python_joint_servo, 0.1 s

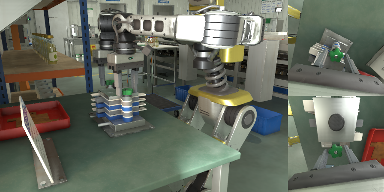R joints 101 26 -99 97 -81 84 -32, 441 -70 133, 1 0 -100, 98 20 1, 52. L joints 91 28 -86 97 91 -94 -10, 446 86 132, 0 0 -100, 98 20 0, 52. Torso joints 381. Base. Camera 779 773 328, -48 -83 -27, -86 50 -1
right.servo_j([1.768, 0.448, -1.733, 1.689, -1.409, 1.471, -0.551])
right.gripper.move(0.052)
left.servo_j([1.589, 0.493, -1.509, 1.686, 1.591, -1.638, -0.177])
left.gripper.move(0.052)
torso.move(0.381)
base.move(0.000, 0.000, 0.000)

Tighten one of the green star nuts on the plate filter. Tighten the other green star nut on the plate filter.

right.servo_j([1.767, 0.448, -1.733, 1.687, -1.407, 1.471, -0.550])
left.servo_j([1.588, 0.493, -1.509, 1.685, 1.591, -1.638, -0.182])
